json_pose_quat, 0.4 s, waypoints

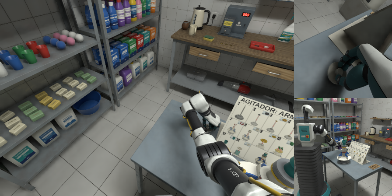R 439 -534 30, 0 0 -100, -53 -85 0, 17, tips 15 31 124, 24 64 125, 6 62 125, -10 40 66, -21 39 60. Base. Head -18 42. Camera 89 -30 733, 68 -23 -70, -31 -95 1
{"arm": {"position": [0.439, -0.534, 0.030], "rotation": [0.001, -0.962, 0.274, 0.000], "gripper": 0.017, "thumb": [0.015, 0.031, 0.124], "index": [0.024, 0.064, 0.125], "middle": [0.006, 0.062, 0.125], "ring": [-0.010, 0.040, 0.066], "little": [-0.021, 0.039, 0.060]}, "base": [0.000, 0.000, 0.000], "head": [-0.313, 0.734]}

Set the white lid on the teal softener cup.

{"arm": {"gripper": 0.000, "thumb": [0.015, 0.033, 0.124], "index": [0.024, 0.057, 0.125], "middle": [0.006, 0.055, 0.125], "ring": [-0.010, 0.040, 0.067], "little": [-0.021, 0.040, 0.060]}}
